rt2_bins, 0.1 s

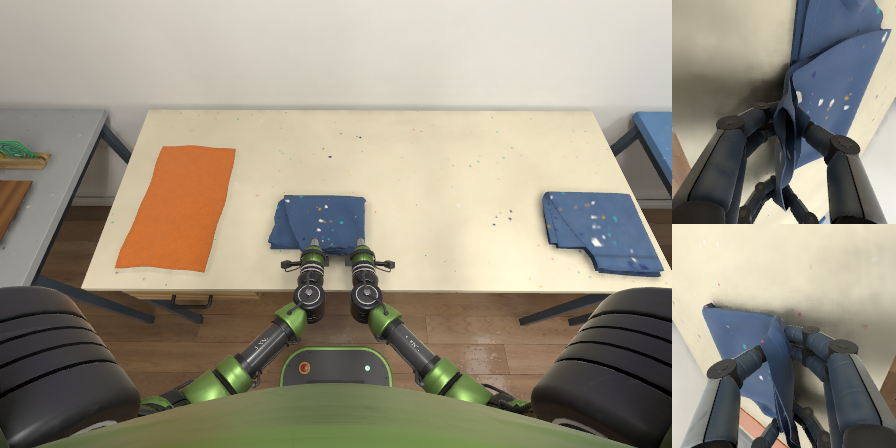R 440 -69 846, 54 0 -84, -84 0 -54, 1, tips 0 -10 143, 12 8 145, -12 8 145. L 439 60 846, 54 0 -84, 84 -1 54, 0, tips 0 11 145, 12 -5 146, -12 -6 146. Base. Head 0 63. Camera 94 0 1724, 45 0 -89, 0 -100 0

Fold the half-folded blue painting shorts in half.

0 127 127 126 128 126 128 255 128 128 128 128 128 128 128 128 128 126 128 126 128 127 128 255 128 128 128 128 128 128 128 128 128 128 128 128 128 128
